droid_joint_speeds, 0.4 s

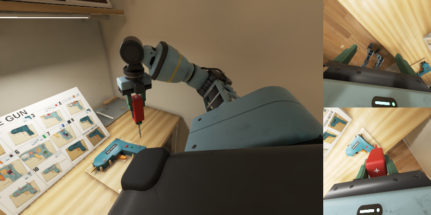R joints 75 83 -24 115 92 -112 66, 392 -474 255, 6 -4 -100, -61 -79 0, 42. L joints 126 48 -68 106 -75 115 -94, 456 252 330, 0 0 -100, 41 -91 0, 110. Torso joints 399. Base. Head -70 34. Camera 147 -84 543, 28 -78 -55, -94 -34 0

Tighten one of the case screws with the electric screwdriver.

[0.07, -0.04, -0.14, 0.18, 0.01, 0.05, 0.22, 0.71, 0.00, 0.00, 0.00, 0.00, 0.00, 0.00, 0.00, 0.00, 0.000, 0.000, 0.000, 0.000, 0.00, 0.00]
